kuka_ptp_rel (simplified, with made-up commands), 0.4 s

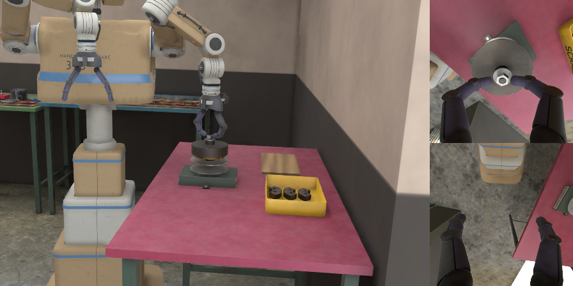R joints 127 -10 -98 98 -70 33 111, 284 7 280, 0 0 -100, 0 100 0, 126, tips 0 -74 146, 0 74 147. L joints 118 -13 124 123 53 8 30, 304 407 152, 0 0 -100, 70 71 0, 28, tips 0 23 130, 0 -22 131. Torso joints 539. Base. Camera 1871 270 513, -97 10 -23, 9 100 3

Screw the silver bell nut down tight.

L: PTP_REL {A1 1.81, A2 1.14, A3 2.59, A4 -0.11, A5 -3.11, A6 0.59, A7 39.32}
L: GRIP(16.5)
L: SET_thumb({thumb_x 0.0, thumb_y -4.9, thumb_z 0.0})
L: SET_index({index_x 0.0, index_y 6.9, index_z 0.0})
